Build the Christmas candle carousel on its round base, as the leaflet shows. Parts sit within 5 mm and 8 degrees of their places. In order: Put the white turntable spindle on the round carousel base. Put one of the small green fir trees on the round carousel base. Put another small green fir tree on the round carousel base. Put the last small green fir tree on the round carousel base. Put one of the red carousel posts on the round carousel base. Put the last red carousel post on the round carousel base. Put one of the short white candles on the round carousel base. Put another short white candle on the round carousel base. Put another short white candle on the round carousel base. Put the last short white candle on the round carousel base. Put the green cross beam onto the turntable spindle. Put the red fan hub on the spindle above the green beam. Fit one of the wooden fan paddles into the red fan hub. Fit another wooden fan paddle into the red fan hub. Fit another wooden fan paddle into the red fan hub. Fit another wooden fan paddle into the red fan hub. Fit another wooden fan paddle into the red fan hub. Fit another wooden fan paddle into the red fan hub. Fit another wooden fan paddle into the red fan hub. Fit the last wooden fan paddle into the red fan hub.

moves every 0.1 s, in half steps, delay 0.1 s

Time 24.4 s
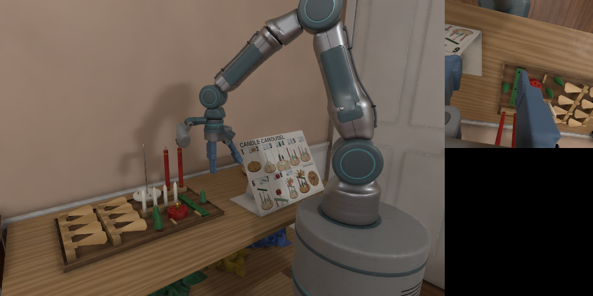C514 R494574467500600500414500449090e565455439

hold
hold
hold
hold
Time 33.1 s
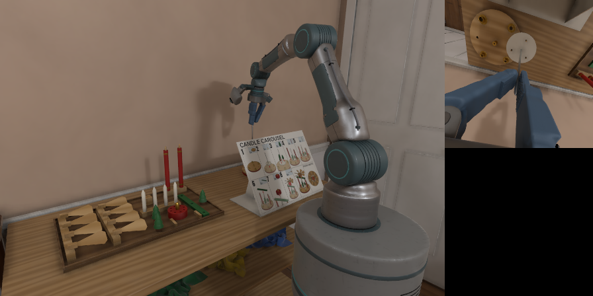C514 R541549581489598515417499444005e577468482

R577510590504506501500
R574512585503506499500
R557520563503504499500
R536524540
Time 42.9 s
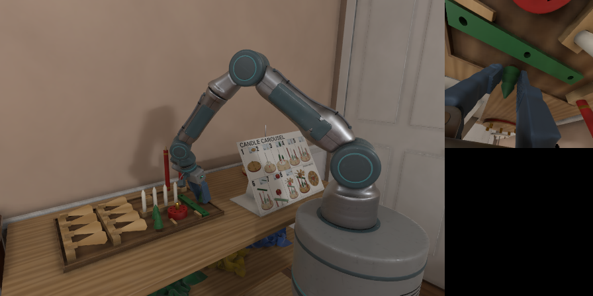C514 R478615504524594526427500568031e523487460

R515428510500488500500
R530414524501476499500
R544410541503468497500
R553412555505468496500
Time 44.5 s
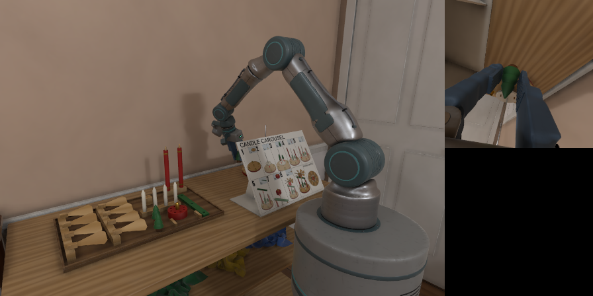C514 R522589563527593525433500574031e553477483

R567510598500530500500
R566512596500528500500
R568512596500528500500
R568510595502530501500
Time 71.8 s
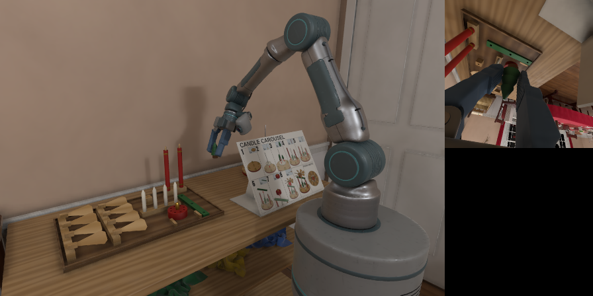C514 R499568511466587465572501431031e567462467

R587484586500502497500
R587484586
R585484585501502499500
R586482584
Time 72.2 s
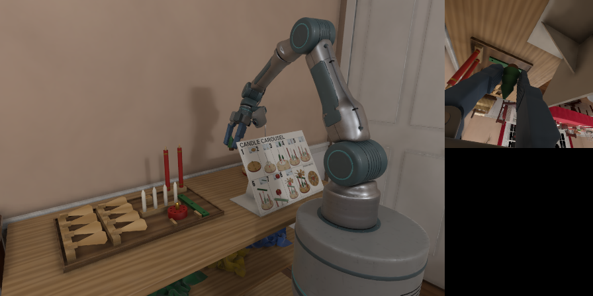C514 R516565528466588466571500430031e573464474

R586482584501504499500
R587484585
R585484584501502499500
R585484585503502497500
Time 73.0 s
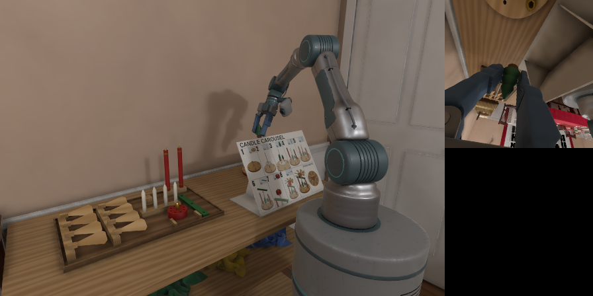C514 R551559562467589468569500428031e585474493

R584484580
R583486584503504500500
R578498587501506499500
R572512590501508499500
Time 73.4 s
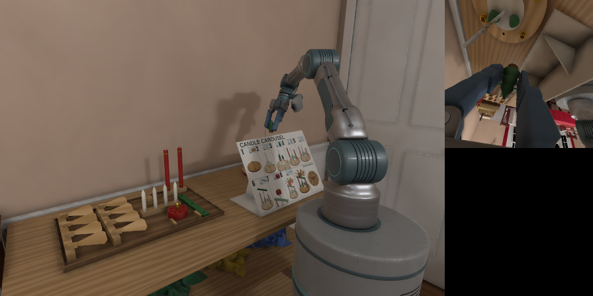C514 R568556580466589469567500426031e592486506

R554540584501512498500
R529568577501516498500
R498592560501520498500
R473606542503522500500
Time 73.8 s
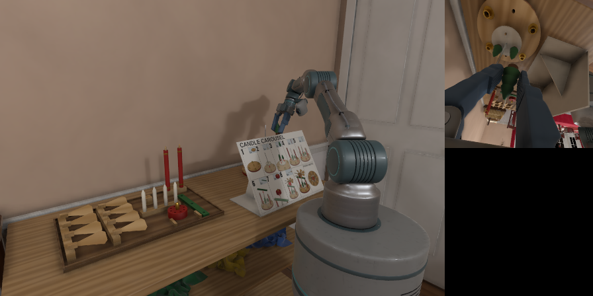C514 R576568596464589472559499419031e596505519

R457608527502522501500
R450606515502520501500
R456598511500516500500
R468578505503512499500
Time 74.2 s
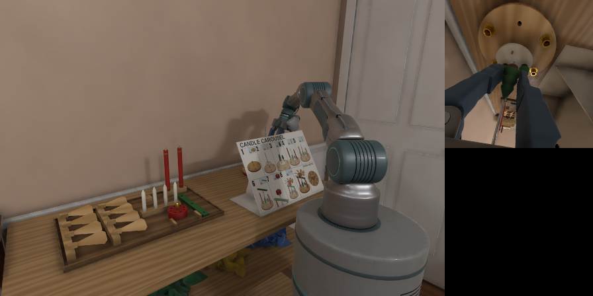C514 R567590601461589477548499412031e593513522

R483550503
R492520498
R497504496500500500500
hold
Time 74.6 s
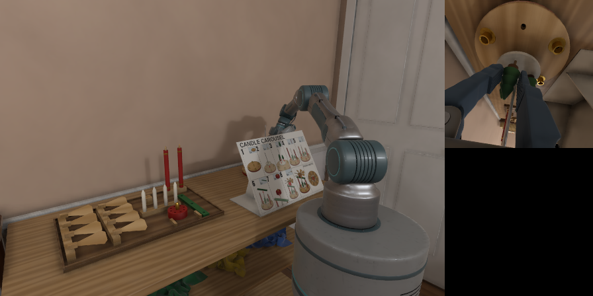C514 R565597602460589479545500411031e592514523

hold
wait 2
R498496495
hold
R498496495
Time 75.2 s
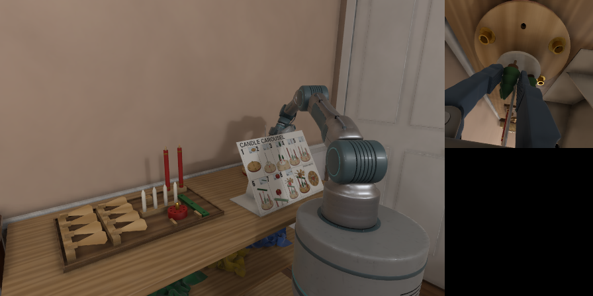C514 R565597601460589479545499411031e592514523

hold
hold
R500504496501500503500
R501510494
R503510495
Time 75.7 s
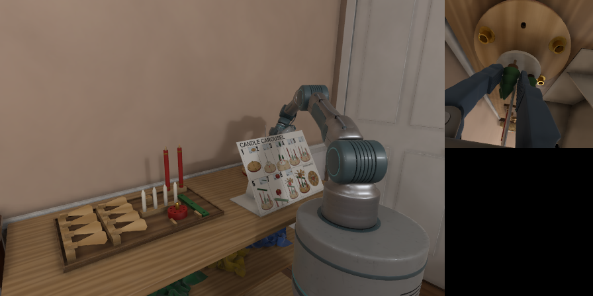C514 R565598601459589479546500411031e593514523

R500506496
R500506496
R500510496
R500512496
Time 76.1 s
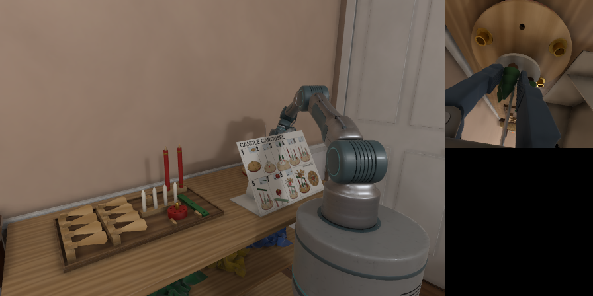C514 R565600601459589479545500411031e593515523

R499512497
R499506497
hold
hold
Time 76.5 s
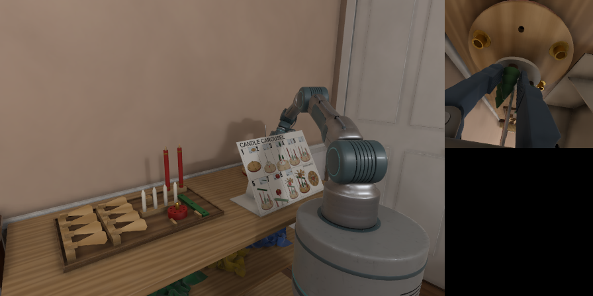C514 R565602601459589479545500411031e593516524

hold
R499498497502500501513
hold
hold
hold
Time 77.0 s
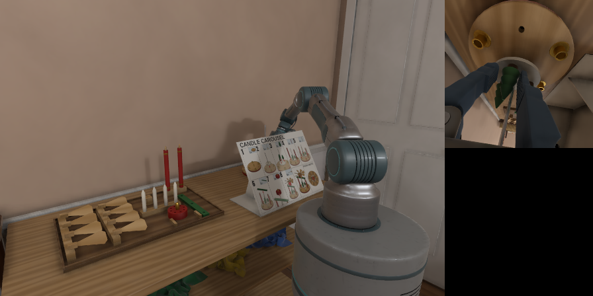C514 R565603601458589480545501411044e593515523

R500492496
R505472496
R511448497
R515418501
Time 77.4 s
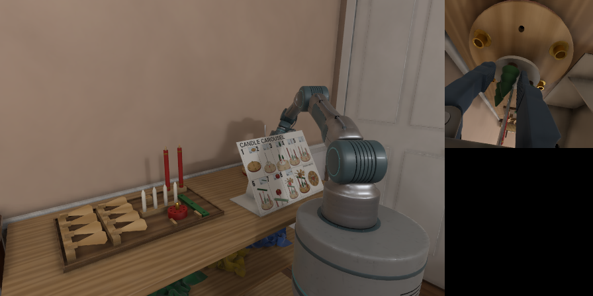C514 R566600601458589480545501411044e593513522

R517402502500502500500
R517388498501508498500
R518384487501514498500
R514380476501520498500
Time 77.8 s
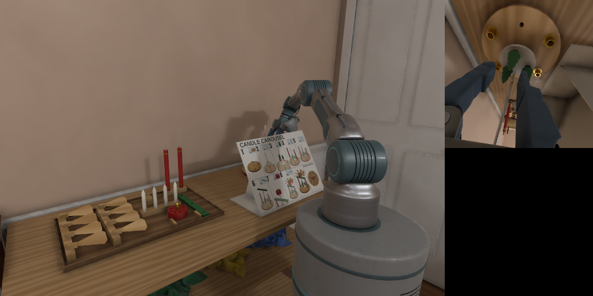C514 R569580601458589482542501409044e595504518

R509380467499526497500
R496386457500530496500
R479396446499532496500
R450422434500532494500
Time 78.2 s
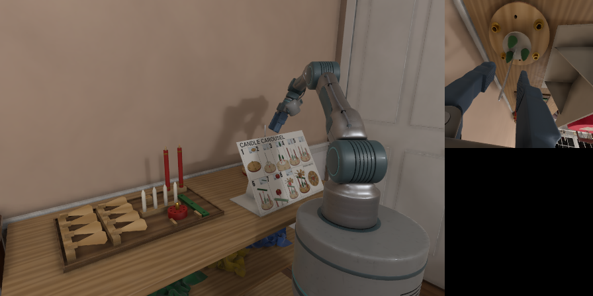C514 R570557594458590490525501403044e595484504

R424450426499530494500
R407470424501528494500
R403478428500528496500
R402482430498528496500
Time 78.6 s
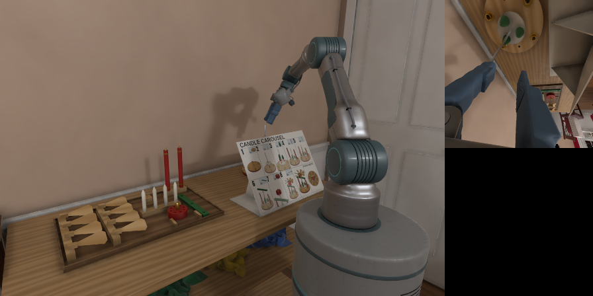C514 R555548580460592499503501400044e588469486

R399486433498528496500
R395490437500526496500
R393494439500526496500
R392498441497524496500
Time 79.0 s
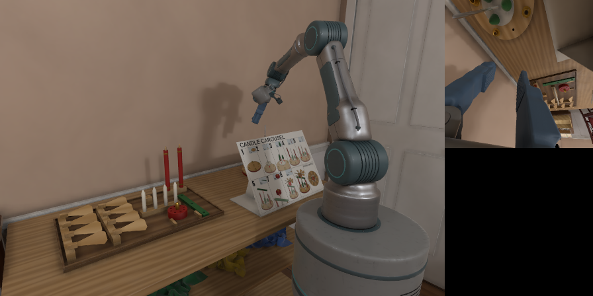C514 R535546568464593506484500401044e581462474

R391500443497524496500
R392500446497524497500
R391502446499524498500
R390506449499524498500
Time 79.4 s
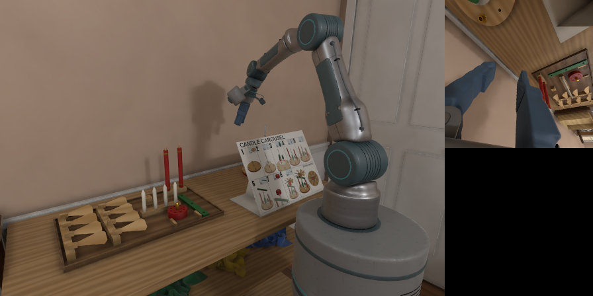C514 R513547557468594511467499406044e573461468

R389508451497522499500
R388512452497522497500
R389516453496524497500
R391518452496524497500
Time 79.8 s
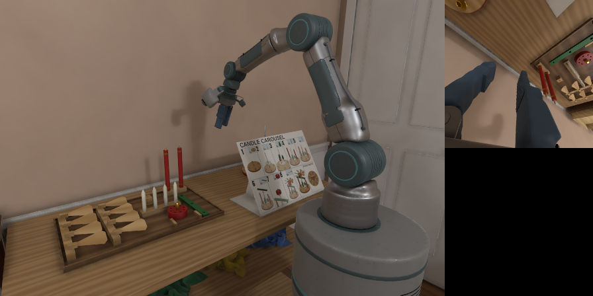C514 R490549548473595514452500412044e563464466

R393522452496524498500
R393524453497524495500
R394526455497524495500
R399526455495524496500
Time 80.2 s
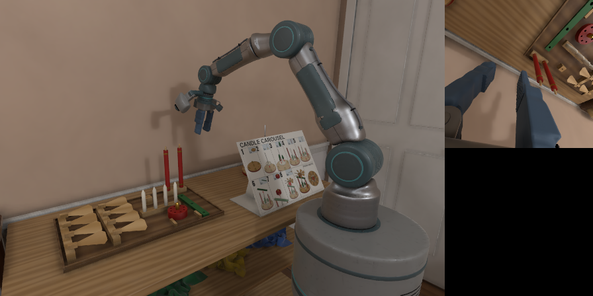C514 R468554538479597516438500422044e548470467

R407524458495524497500
R426520467494518497500
R448514476496512499500
R476504488499506501500
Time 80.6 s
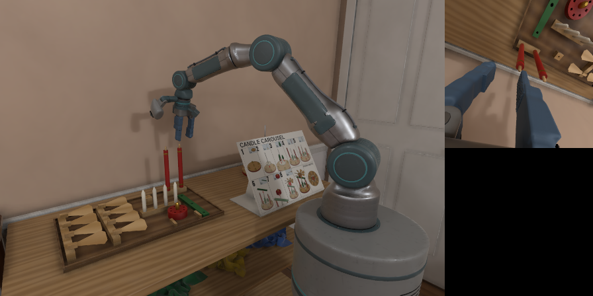C514 R450559531485598515427499432044e536479468

hold
hold
R504498501
hold
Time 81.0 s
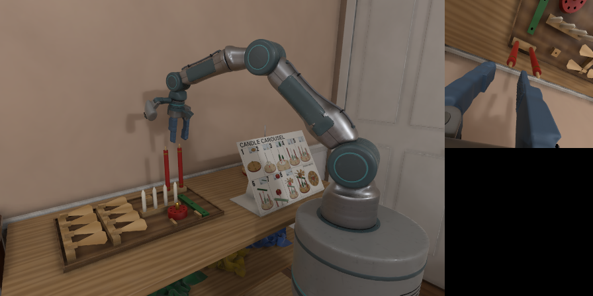C514 R448560530485598515426499433044e535480468

hold
hold
R507496501
hold
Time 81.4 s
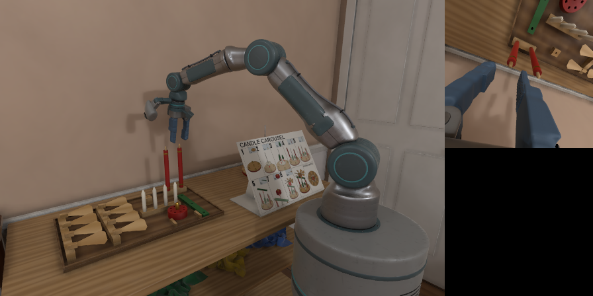C514 R448560530485598515426499433044e535479468

hold
R503498500
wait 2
R511516499501500498490
R518538497
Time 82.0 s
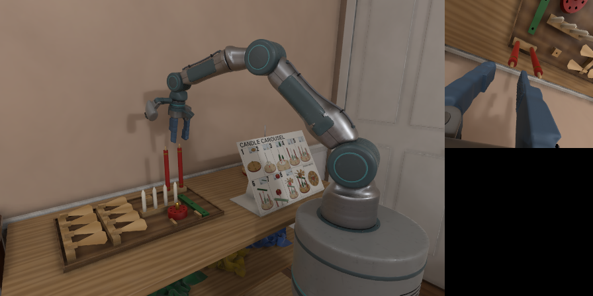C514 R449561531485598516426499433044e535479468

R517558499501500498500
R508560500
R506552500
R506536500
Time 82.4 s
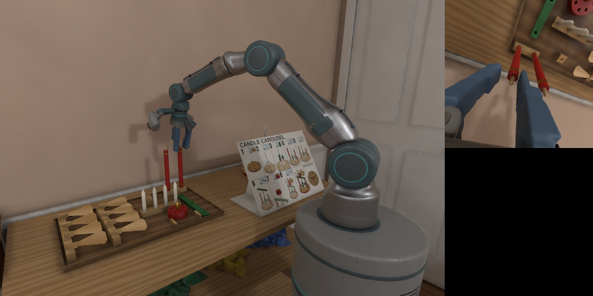C514 R450573531486598516426500433034e534481469

R507514501
R504502501
hold
hold
R501498499500500500466
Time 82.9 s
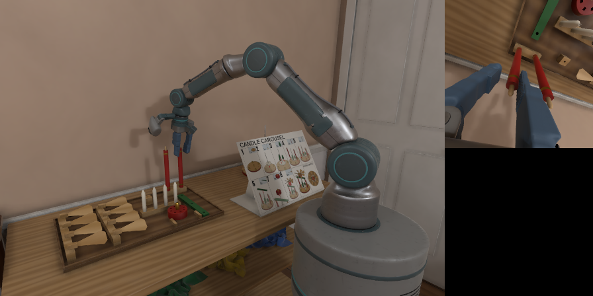C514 R451575531486598516426500433034e534481470

hold
hold
R504496498
R504492498
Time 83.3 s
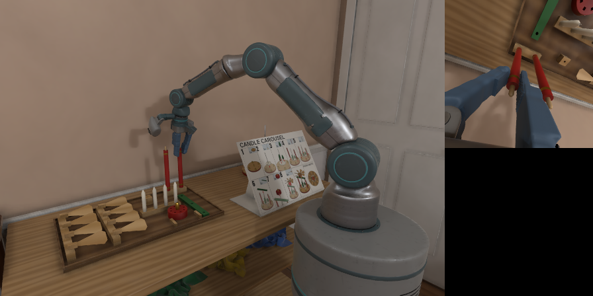C514 R451576531486598516426500433018e534482470

R503470500
R509446502
R535436515500504500500
R565442529500510500500
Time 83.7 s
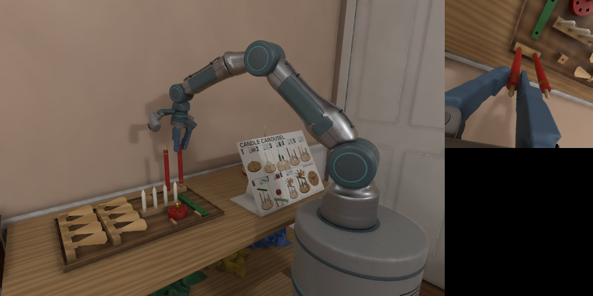C514 R453568532486598516425500434018e537479469

R590454543500514500500
R600460549500514500500
R605466551500514500500
R605468550501516498500
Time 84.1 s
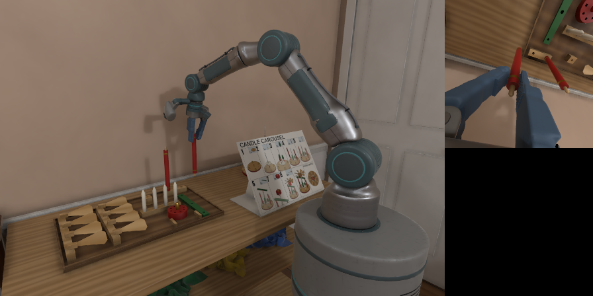C514 R471560541487598517419499441018e548471469

R606468552501516498500
R606468550499516497500
R607468552498516499500
R604470551500514500500
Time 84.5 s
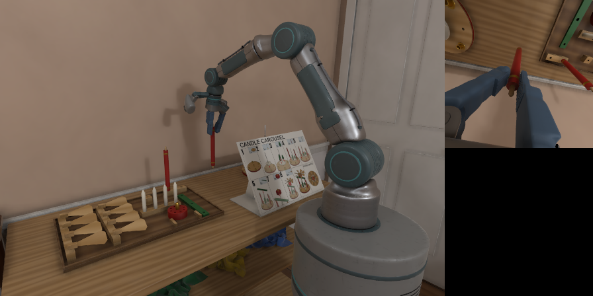C514 R492554551489598518413500450018e559467470

R604472552501514498500
R604474551501516498500
R604474552501516498500
R606474552501516498500
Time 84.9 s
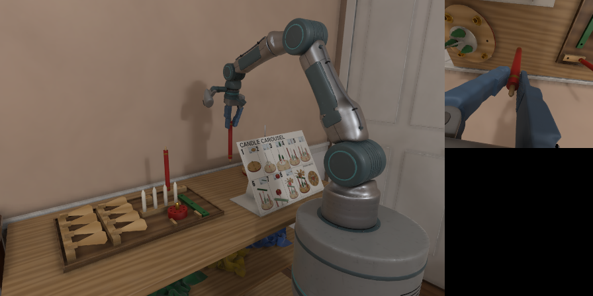C514 R513549562491598519408500460018e568464471

R606478553501516498500
R604478551500516500500
R604482552500516500500
R605482552501516498500
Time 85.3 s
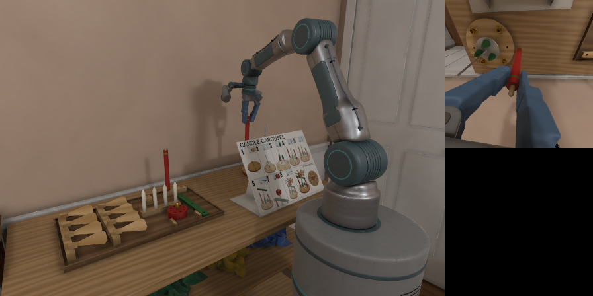C514 R534545573493598520405499470018e575464474

R605486555501516498500
R603490554501516498500
R604494555500518498500
R601500555500516498500
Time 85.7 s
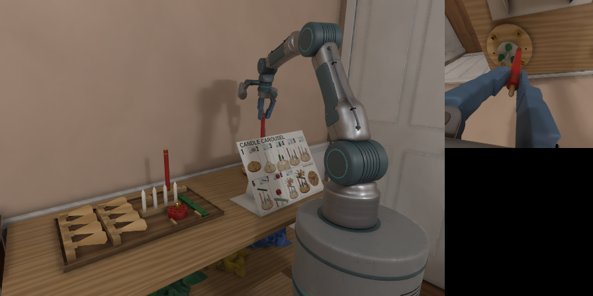C514 R555543584496598520402500481018e581466480

R590518562500514498500
R576540569502510500500
R556562574502508500500
R540572573
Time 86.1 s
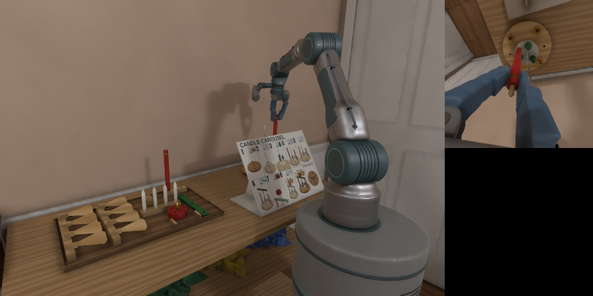C514 R571551598497598520401499489018e585473492

R523580571502500498500
R514580566
R507572547
R503556528502498500500
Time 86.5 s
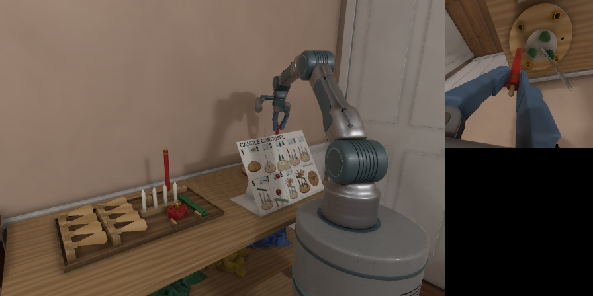C514 R575567611498598520401500489018e586486505

R499530508
hold
hold
hold
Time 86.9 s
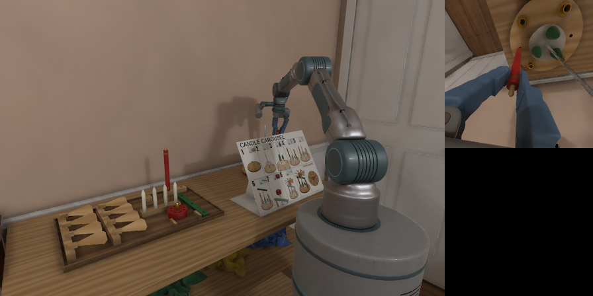C514 R575571613497598521401500488018e586488507

hold
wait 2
R497496496
hold
R497496496
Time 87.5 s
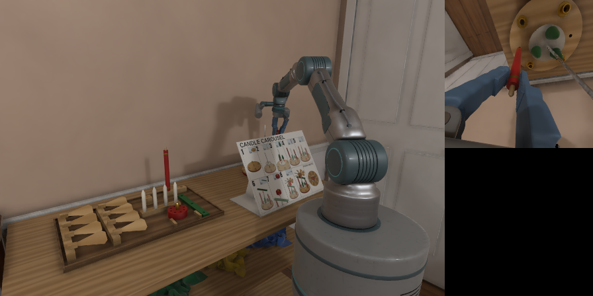C514 R575571613497598521401500488018e586488507

hold
hold
R500504496
R500510496
R500512496
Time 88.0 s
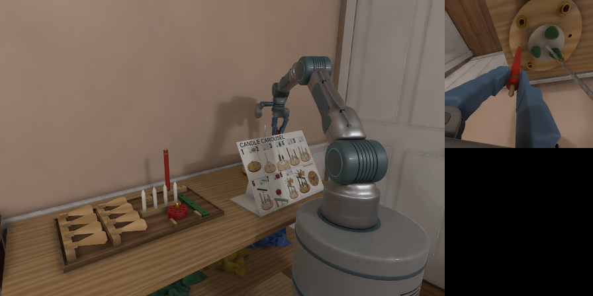C514 R575572613497598521401500488018e586488507

R498508498
R498506498
R498508496
R500514496
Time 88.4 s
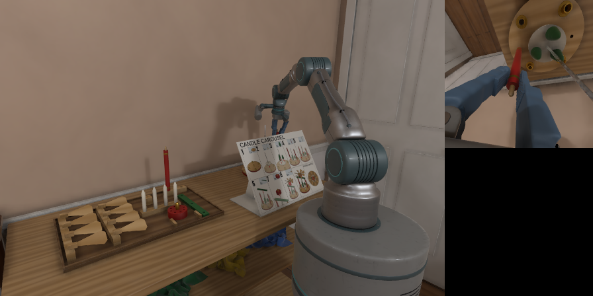C514 R575574613497598521401500488018e586489507

R499520496
R499514496
hold
R499498496
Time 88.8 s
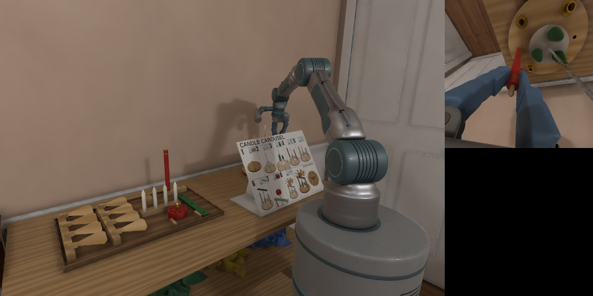C514 R575578613498598521401500488018e586489508

hold
hold
R500498496500500500516
hold
hold
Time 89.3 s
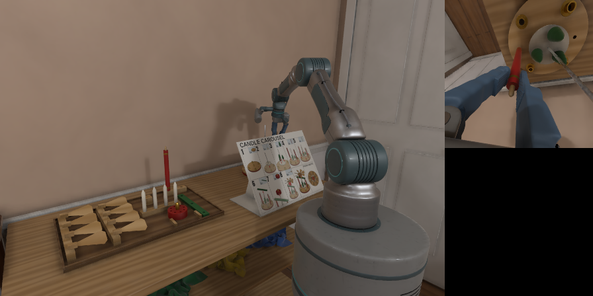C514 R575578613498598521401500488023e586489508

hold
R499484496
R495462495
R495432493
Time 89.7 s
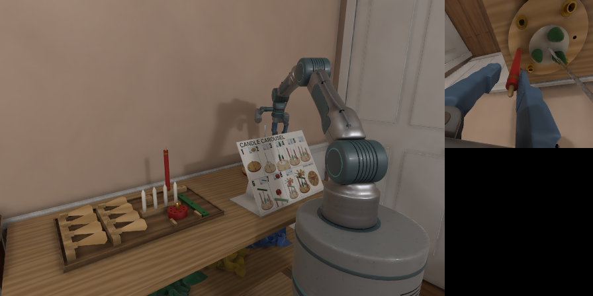C514 R575577612498598521401500488034e586488507

R497408492
R499392488
R496386487
R478406469500498500500
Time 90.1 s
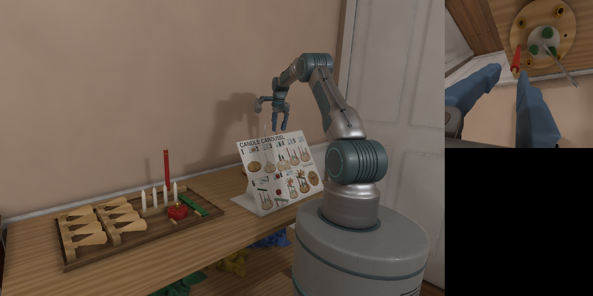C514 R574559611498598521401500488034e586483503

R449446439500494500500
R426480414500492500500
R416496406500492500500
R415504410498492500500
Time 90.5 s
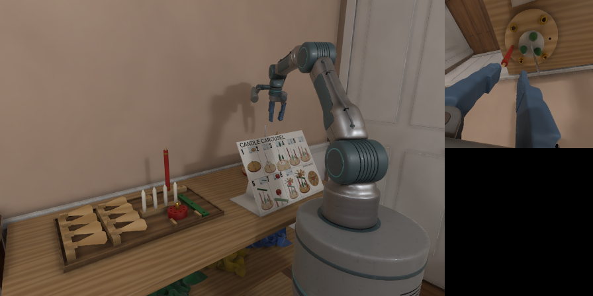C514 R563549599497598522401500484034e582473490

R413506412498490502500
R410506414498490502500
R409504414500490500500
R407506417500490500500
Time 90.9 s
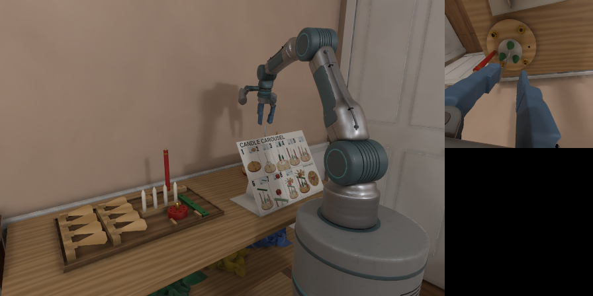C514 R546551582495598521402500478034e577466479

R406506418500490502500
R405506422498490501500
R403506424499490502500
R400506427500490500500
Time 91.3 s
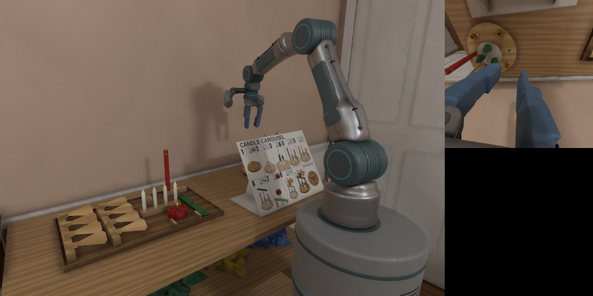C514 R527552566494598520404500471034e571463471

R400504429500492500500
R399506431497492501500
R398506433499490502500
R398506436499490502500
